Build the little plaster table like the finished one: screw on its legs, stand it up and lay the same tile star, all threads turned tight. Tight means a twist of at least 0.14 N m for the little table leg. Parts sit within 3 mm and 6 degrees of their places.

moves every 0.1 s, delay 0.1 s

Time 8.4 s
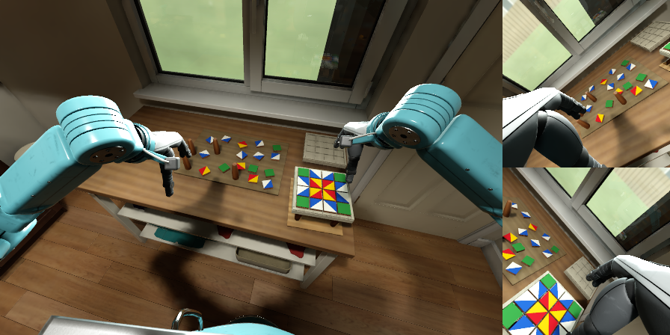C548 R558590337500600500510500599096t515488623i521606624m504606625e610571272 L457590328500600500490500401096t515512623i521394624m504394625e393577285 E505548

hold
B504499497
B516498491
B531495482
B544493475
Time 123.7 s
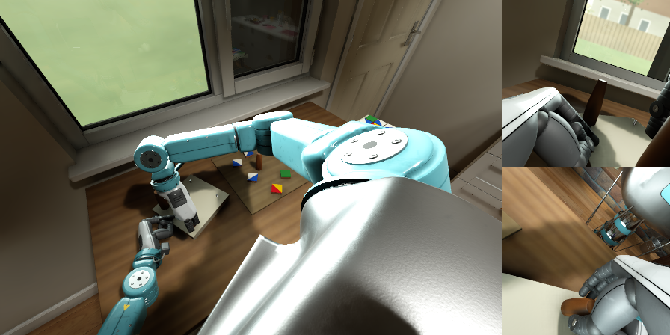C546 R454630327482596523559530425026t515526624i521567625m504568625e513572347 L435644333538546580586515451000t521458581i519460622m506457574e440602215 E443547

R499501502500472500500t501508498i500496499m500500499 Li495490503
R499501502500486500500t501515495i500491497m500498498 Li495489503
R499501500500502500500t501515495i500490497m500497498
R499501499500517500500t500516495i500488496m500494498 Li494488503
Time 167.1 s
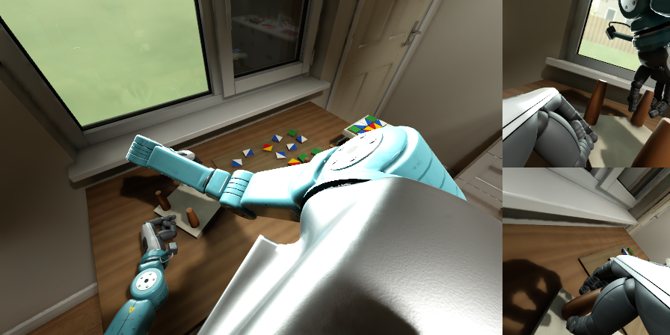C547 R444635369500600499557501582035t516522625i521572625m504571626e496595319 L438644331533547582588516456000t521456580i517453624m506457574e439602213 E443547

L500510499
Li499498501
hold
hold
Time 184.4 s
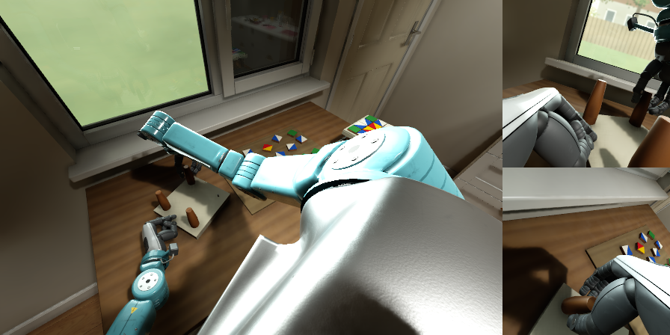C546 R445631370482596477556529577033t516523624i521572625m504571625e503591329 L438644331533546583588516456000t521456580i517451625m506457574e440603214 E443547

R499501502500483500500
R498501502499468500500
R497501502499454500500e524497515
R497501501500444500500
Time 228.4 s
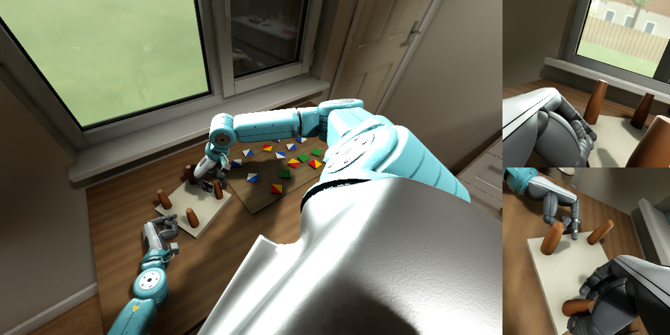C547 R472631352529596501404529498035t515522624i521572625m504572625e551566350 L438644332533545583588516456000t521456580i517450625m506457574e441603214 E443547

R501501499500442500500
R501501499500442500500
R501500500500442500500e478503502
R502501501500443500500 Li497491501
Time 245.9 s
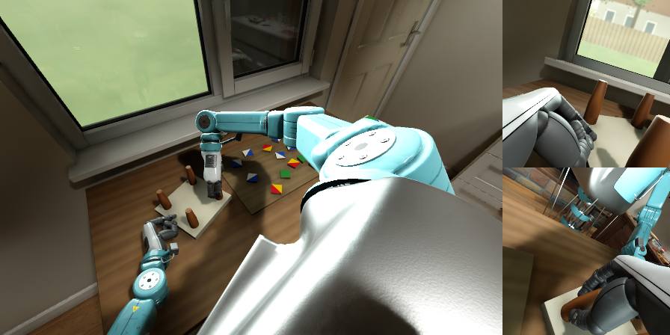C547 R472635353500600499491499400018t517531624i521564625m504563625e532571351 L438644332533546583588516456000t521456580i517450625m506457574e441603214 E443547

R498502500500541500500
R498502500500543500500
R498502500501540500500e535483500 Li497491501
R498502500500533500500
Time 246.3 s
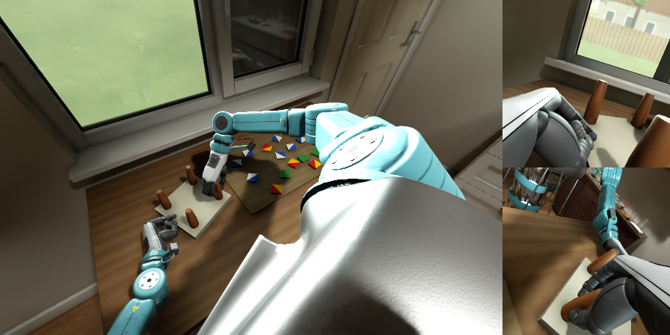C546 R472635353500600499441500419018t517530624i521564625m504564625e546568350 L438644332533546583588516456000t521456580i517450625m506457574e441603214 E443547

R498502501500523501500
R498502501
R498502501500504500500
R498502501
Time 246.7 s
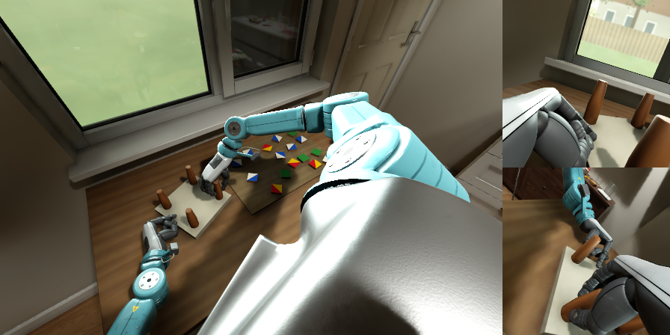C546 R472635353500600500418499443018t517530624i521564625m504564625e554563350 L438644332533546583588516456000t521456580i517450625m506457574e440603214 E443547

hold
Rt500528488
R499502501501507500500
R499502502501516500500
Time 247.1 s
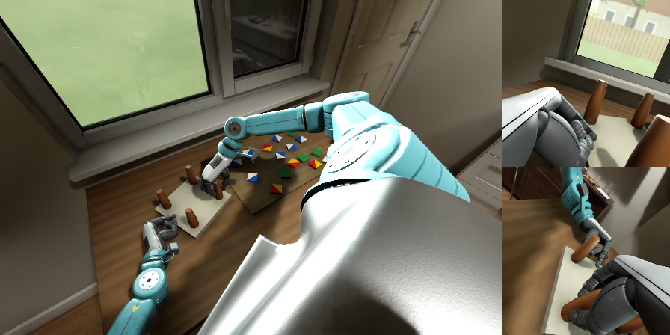C546 R472635353500600499417499444018t517530624i521564625m504564625e554563350 L438644332533546583588516456000t521456580i517450625m506457574e441603214 E443547

R499502502500520500500
R499502502500521500500
R499502502501521500500
R499502502501522500500
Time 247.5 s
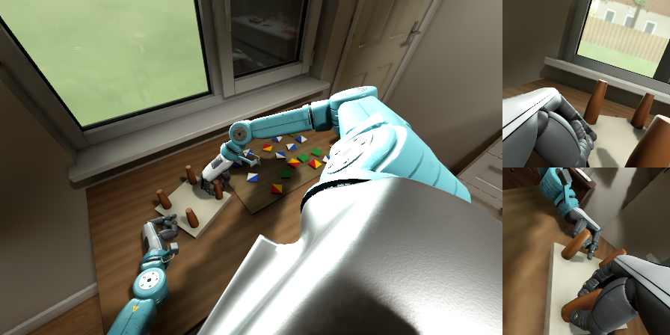C546 R472635353500600499406500466019t516530624i521564625m504564625e558559350 L438644332533546583588516456000t521456580i517450625m506457574e441603214 E443547

R500502502500522500500
R500502502500521500500
R500502502501521500500
R500502502501521500500
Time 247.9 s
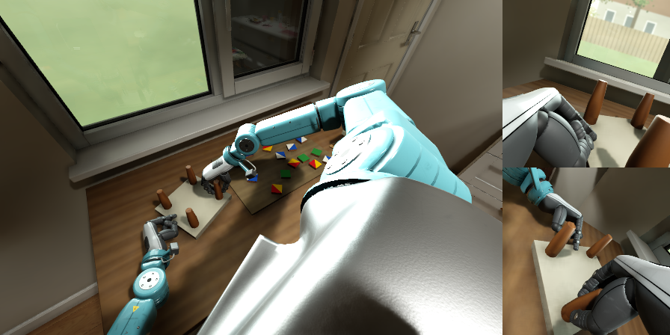C546 R472635353500600499400500496018t516530624i521564625m504564625e561557350 L438644332533545583588516456000t521456580i517450625m506457574e441603215 E443547

R500502502500521500500
R500502502500521500500
R500502502500521500500
R500502502500521500500
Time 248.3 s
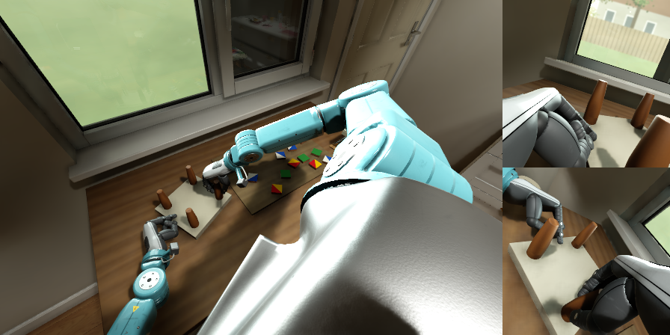C546 R472635353499600500403500525018t516530624i521564625m504564625e562557349 L438644332533545583588516456000t521456580i517450625m506457574e441603215 E443547

R501502502500521500500
R501502502501521499500
R501502502501521499500
R501502502500522500500
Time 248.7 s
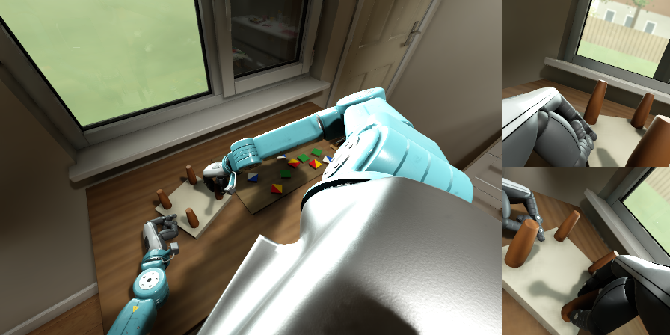C546 R472635353499600500415500552018t516531624i521564625m504564625e562561348 L438644332533545583588516456000t521456580i517450625m506457574e441603215 E443547

R501502502500522500500
R501502502500521499500t504528489m500490496 Li497492501
R501502502500516499500
R500501501500493500500
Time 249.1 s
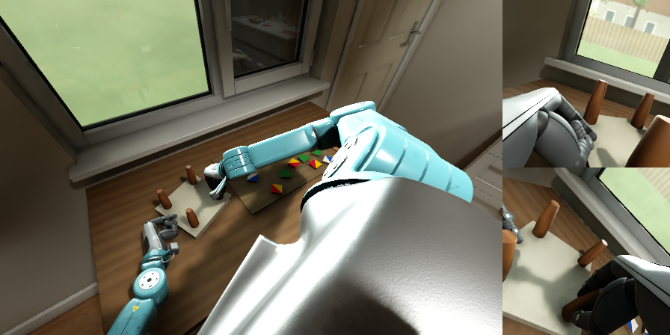C546 R472635352499600500434500575018t513531624i521564625m504565625e559568347 L438644332533545583588516456000t521456580i517450625m506457574e441603215 E443547

Rt507528489
hold
R500501501 Li497491501
hold
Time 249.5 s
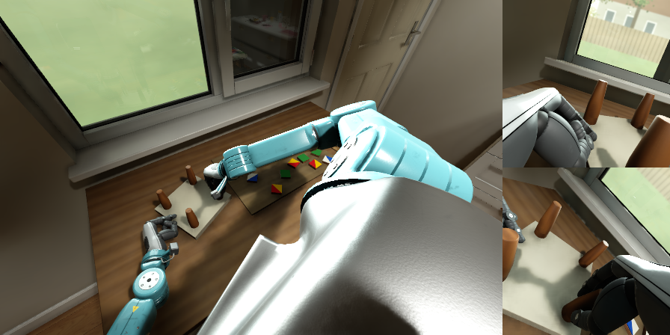C546 R472635352499600500430500571018t514531624i521564625m503564625e560567347 L438644332533546583588516456000t521456580i517450625m506457574e441603214 E443547

R501501502500504500500
R503501503500512500500
R504502504501514500500
R503502504501509499500t507528489
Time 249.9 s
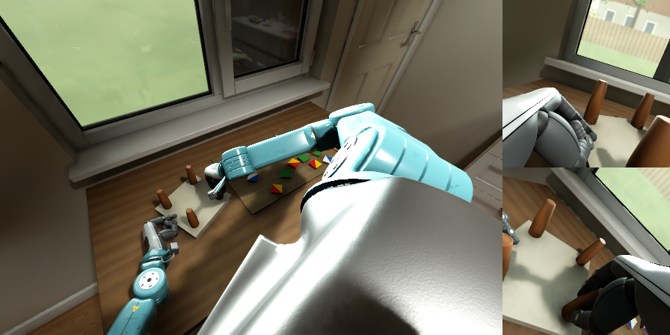C546 R472635352499600499437500577018t514531624i521564625m503564625e559568347 L438644332533545583588516456000t521456580i517451625m506457574e441603214 E443547

hold
hold
R503502503500509499500
R503502503500516500500
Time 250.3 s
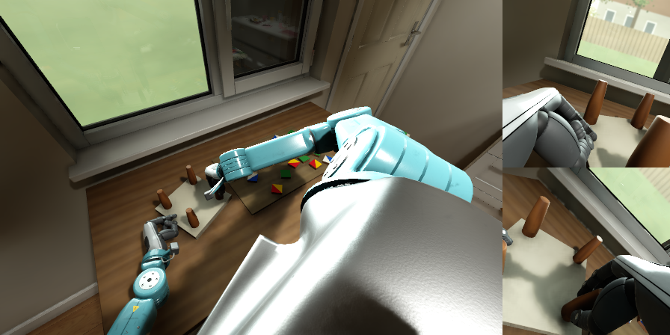C546 R472635353499600500441500581018t515531624i521564625m503563625e558570346 L438644332533545583588516456000t521456580i517450625m506457574e441603215 E443547

R503501503500513500500
R503501503501506499500
Rt508527489
hold
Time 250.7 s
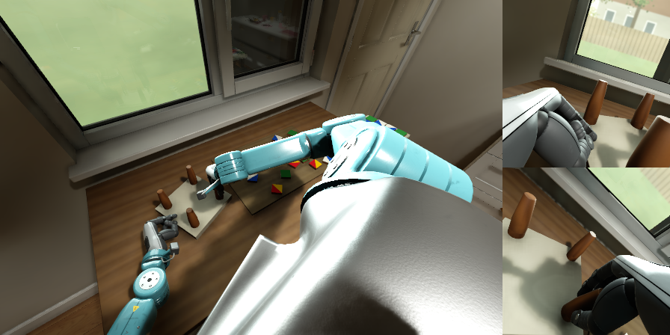C546 R472635353499600500452500588018t514531624i522564625m503563625e556574345 L439644332533545583588516456000t521456580i517451625m506457574e441603214 E443547

Li497490502
R503502503500504500500
R503502503500509500500
R503502502500510499500
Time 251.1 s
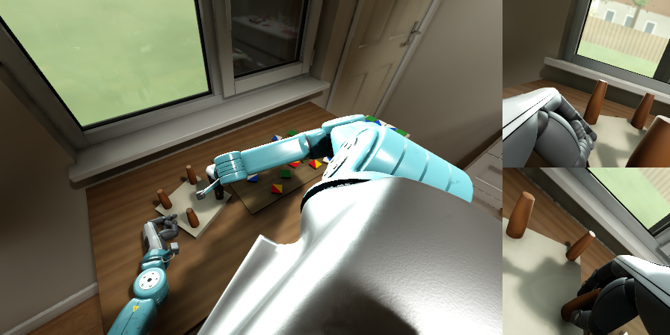C546 R472635353499600500455500589018t514531624i522564625m503563625e556574345 L439644332533545583588516456000t521456580i517450625m506457574e441603215 E443547

hold
hold
hold
R502502503500506500500t509527489
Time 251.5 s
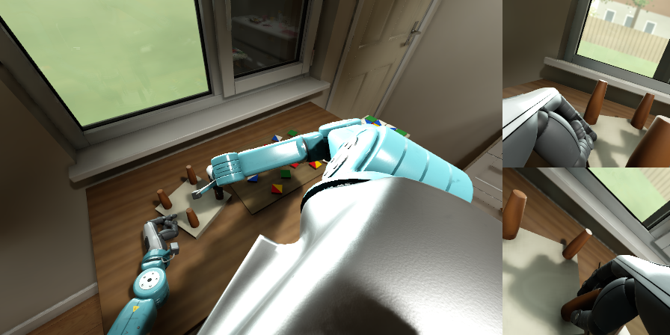C546 R472635353499600500460500592018t515531624i522564625m503563625e554576344 L439644332533545583588516456000t521456580i517450625m506457574e441603214 E443547

R502502502500510500500
R503501502501508499500
Li497491501
hold
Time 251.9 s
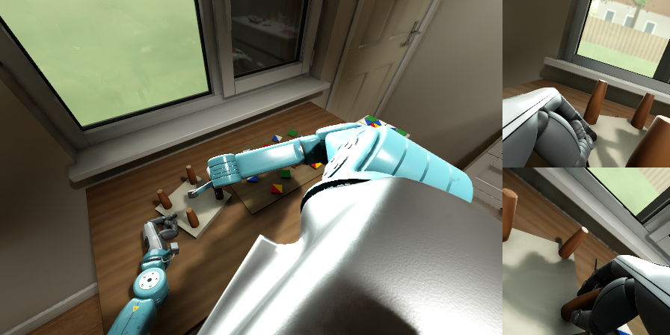C546 R472635353500600500468500595018t515531624i522564625m504563625e553578344 L439644332533545583588516456000t521456580i517450625m506457574e441603214 E443547

R503502502500502500500
hold
hold
R500501501500500500500
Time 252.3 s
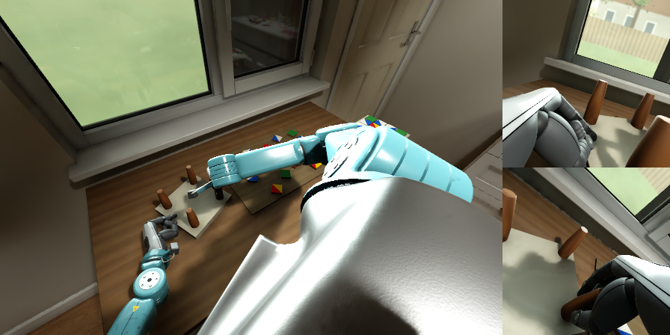C546 R472635353499600500468500595018t515531624i522564625m504563625e553578344 L439644332533545583588516456000t521456580i517450625m506457574e441603214 E443547

hold
R500501501t510528489i498481493
hold
R499501501500500500500
hold
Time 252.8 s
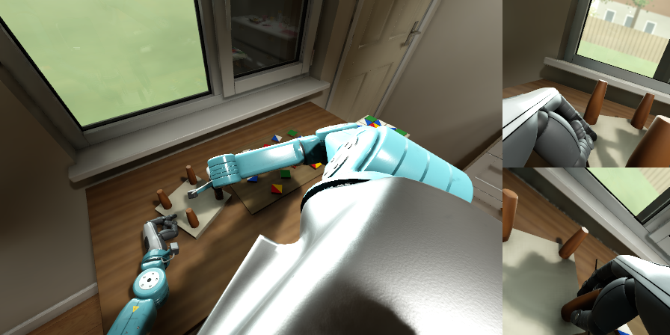C546 R472635353499600500467500594018t515531624i521564625m503563625e552578344 L438644332533545583588516456000t521456580i517450625m506457574e441603214 E443547

Li497490501
hold
R499501501500500500500
Rt511528489
hold
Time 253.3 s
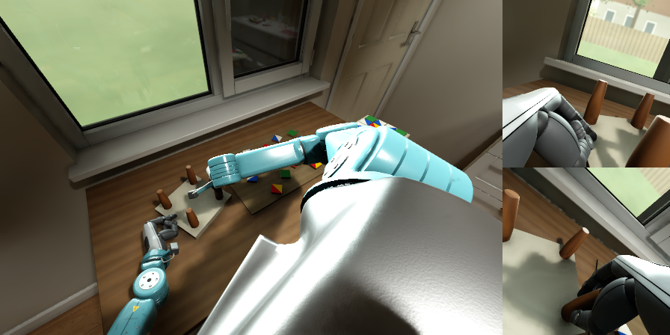C546 R472635353499600500466500594018t515531624i521564625m503563625e552578344 L438644332533546583588516456000t521456580i517450625m506457574e441603214 E443547

hold
Rt508523492i499485495m501493497
Rt503509498i499494498m500497499
Rt499500500i500501500m500501500
Rt500499500
Rt500499500i500502500m500502500
Rt500498500i500502500m500502500
Rt500495500i500505500m500505500
Rt500489499i500510500m500509500
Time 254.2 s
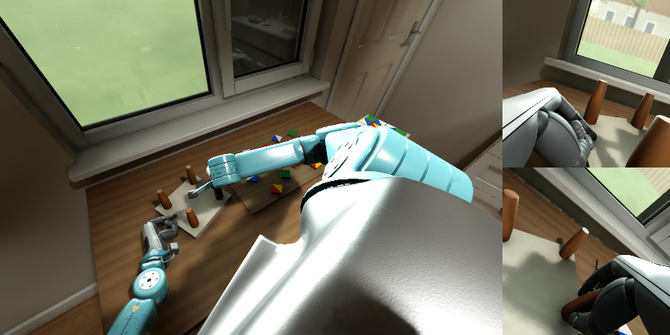C547 R472635353499600500466500594025t515527624i521567625m503566625e552578344 L438644332533546583588516456000t521456580i517450625m506457574e441603214 E443547

Rt500492500i500508500m501508500
Ri500504500
hold
hold
hold
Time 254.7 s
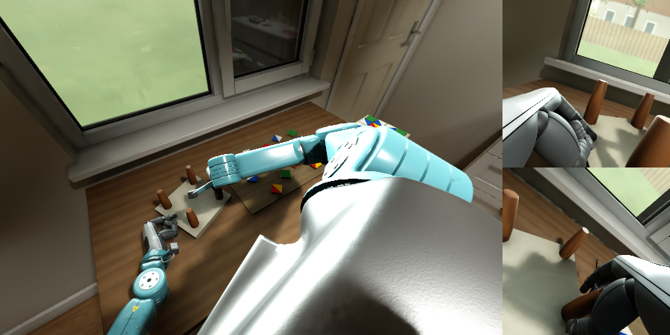C547 R472635353499600500466500594042t515518624i521575625m504575625e552578344 L438644332533546583588516456000t521456580i517450625m506457574e441603214 E443547

hold
R501487501500503499500
R503473502
R503464504
R503462506
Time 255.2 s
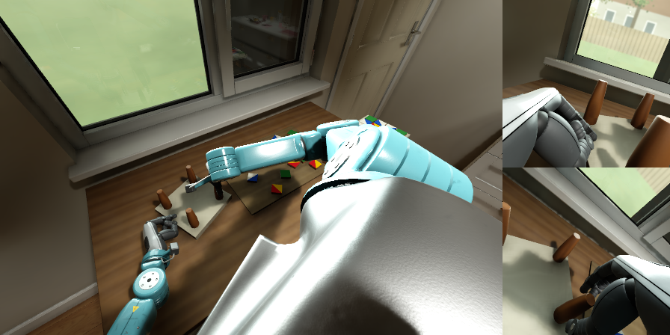C547 R473627353500600500469500595042t515518624i521575625m504575625e552577345 L438644332533545583588516456000t521456580i517450625m506457574e441603214 E443547

R506464512
R510469517
R507481513
hold
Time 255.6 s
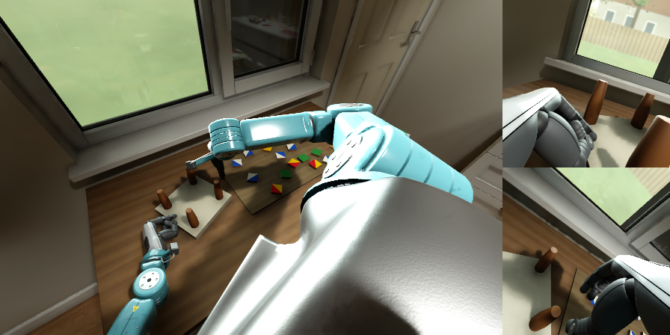C547 R476613358500600500469500595042t515518624i521575625m504575625e556567348 L438644332533546583588516456000t521456580i517450625m506457574e441603214 E443547

hold
hold
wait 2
Rt515505501i500511500m500505502
Rt541527493i502533496m500525503
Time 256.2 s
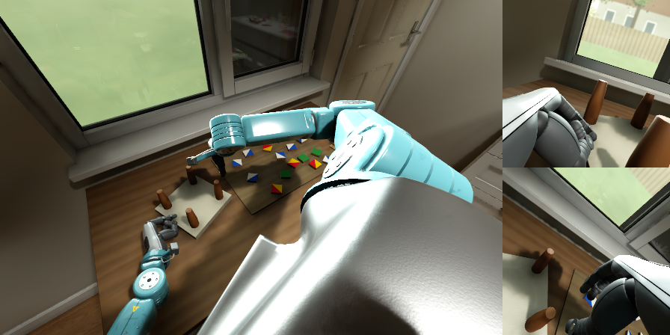C547 R476612358500600500469500595042t515518624i521575625m504575625e556566348 L438644332533546583588516456000t521456580i517450625m506457574e441603214 E443547

Rt551549477i504555482m500549497
Rt535563461i504549477m500562481
Rt497563455m500544481
Rt485540470i501511491m500526482
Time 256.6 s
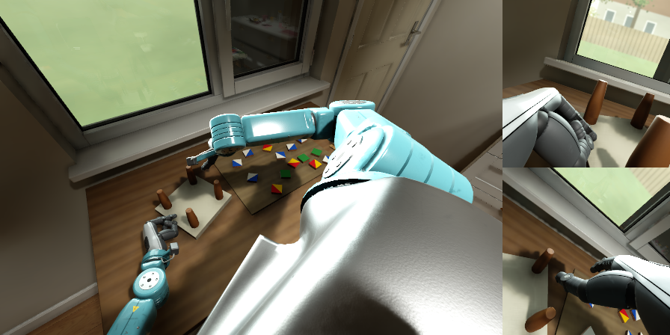C547 R476612358500600500469500595048t571564604i525629611m504625622e556566348 L438644332533546583588516456000t521456580i517450625m506457574e441603214 E443547

Rt490516488i501506494m500507494
Rt497500501i497493507m500494505
Rt498485510i491463524m500459519
Rt489471513i491432526m500413502
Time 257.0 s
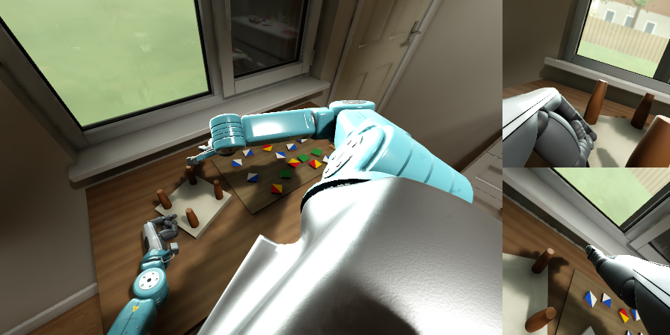C547 R476612358500600500469500595026t559601576i525638603m504647609e556566348 L438644332533546583588516456000t521456580i517450625m506457574e441603214 E443547

Rt477460507i495427514m502410464
Rt469458495i500446500m503444450
Rt476470493
Rt487485495
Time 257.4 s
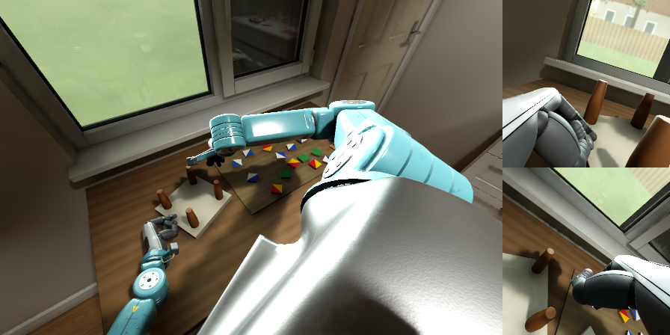C547 R476612358500600500469500595000t536561586i516559627m506546587e556566348 L438644332533546583588516456000t521456580i517450625m506457574e441603214 E443547

Rt494494498i500494498m500500496
R498501503500500501500t497497499i500496499 L496509497
R492502513499496506500t498498499i500496499m500500499 L496504497e492498498
R485502524497491511500i500499500 L494496497497499501500e484494497
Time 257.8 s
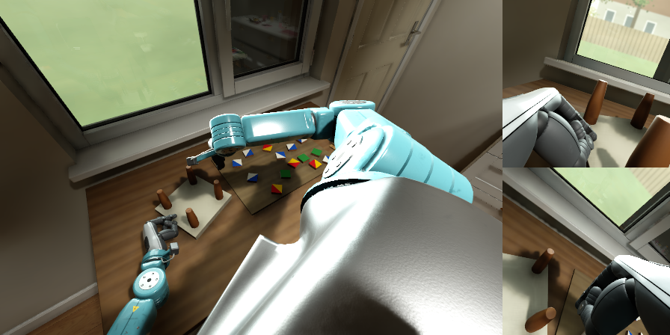C547 R476613358499600500469500595000t522545581i517547624m506544574e557566348 L438644332533546583588516456000t521456580i517450625m506457574e441603214 E443547

R482504529496488513500i500501500 L491489497492497502500e476488498
R482507529496488514500 L490483497487496504500i499498500e471482502
R483509530495488514500 L490484495483495505500i501505499e472479506
R483515530494487516500 L486485494480494506500i501505499e474475511
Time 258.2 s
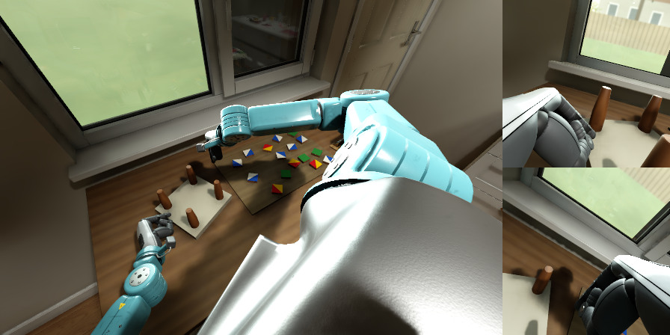C547 R469614369483598494455498589000t521544580i518546624m506544574e562560348 L435640330528555579589514458000t521456580i516446626m506457574e432598214 E443547

R483525531492485517500i500502501 L480485493475493506500i501503499e477471517
R486531527492485517500 L480489492475493506500e484473518
R492530517493488515500 L489501495485496503500e495485512
R500528506494491512500 L496511498494498501500
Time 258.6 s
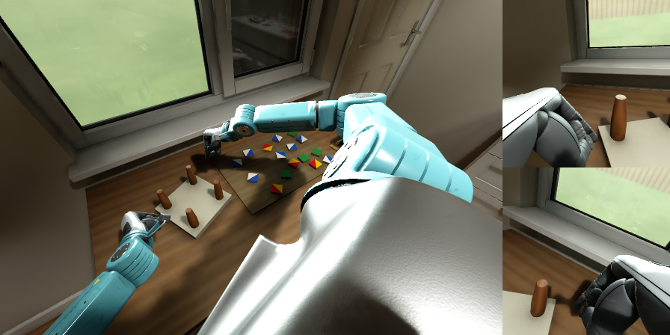C547 R462623380465591478439495579000t521544580i518547624m506544574e560562348 L427635327515579559592510463000t521456580i518453624m506457574e423588219 E443547

R504528501495492510500e496527490 L499515499
R503529499497494507500e495536485 L500512500
R502529498498497504500 L500506500
R501520498
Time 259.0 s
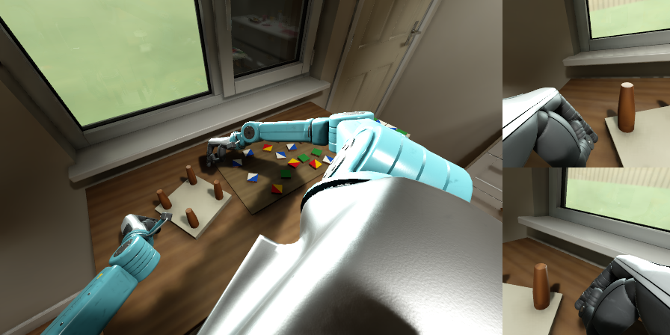C547 R462635381455583467431491572000t521544580i518547624m506544574e558573344 L426640326514582555593509464000t521456580i518454624m506457574e424588221 E443547

hold
hold
hold
hold
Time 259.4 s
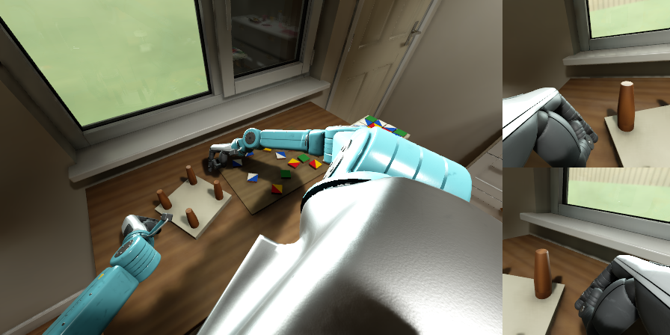C547 R462640381454582466431491571000t521544580i518547624m506544574e557578342 L426640326514582555593509464000t521456580i518454624m506457574e425588221 E443547

hold
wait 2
R497507493500499500500 L503507505
R493514487 L506513509
R493518487499499500500 L507516510
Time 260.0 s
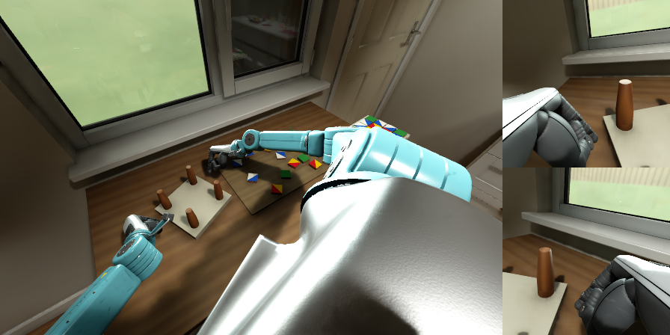C547 R461642379455582466430491571000t521544580i518547624m506544574e556578342 L427642327514582555593509464000t521456580i518454624m506457574e426588222 E443547

R494514492 L505514508
R495510493 L505510507
R495505492 L505505507
R495501491 L506501508
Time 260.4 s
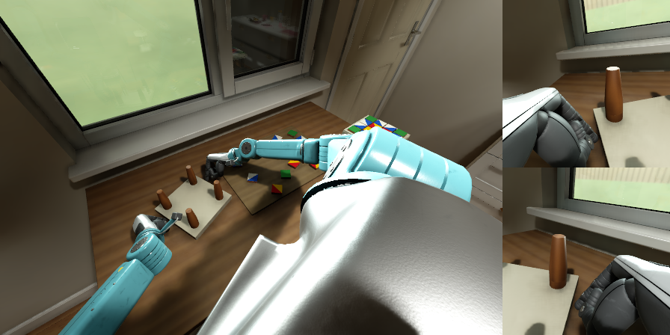C547 R459647375455582465430491570000t521544580i518547624m506544574e554583340 L430647331514582555593509464000t521456580i518454624m506457574e432589226 E443547

R495500492 L505500508
R494500492 L507500509i499498501
R494499491i500499500 L508499508i499498501
R494494491 L508493507
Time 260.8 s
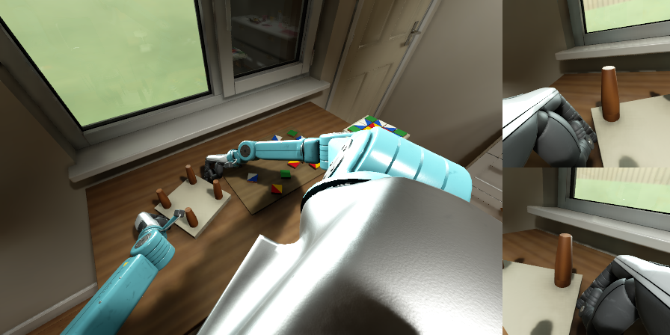C547 R458647374455583467430491571000t521544580i517551625m506544574e554582341 L429647332512583555593510465000t521456580i517452625m506457574e434589228 E443547

R495487491i501496499 L509486506
R498476490498499500500i501495498 L511474505501502498500e490492501
R501469487497499499500i501494498 L515465502500502497500e486490500
R505464485497499498500i501494498 L519461499499502496500e486490499
